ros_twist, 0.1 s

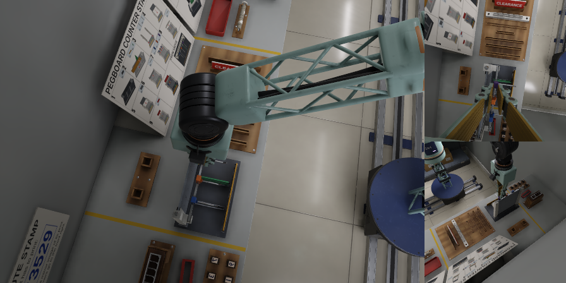R 1034 214 247, 3 0 -100, -100 0 -3, 12. Camera 958 441 1096, 7 -31 -95, -98 -22 0

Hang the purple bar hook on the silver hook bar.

twist: {linear: {x: 0.000, y: -0.001, z: -0.021}, angular: {x: 0.00, y: 0.00, z: 0.00}}
gripper: {position: 0.000}
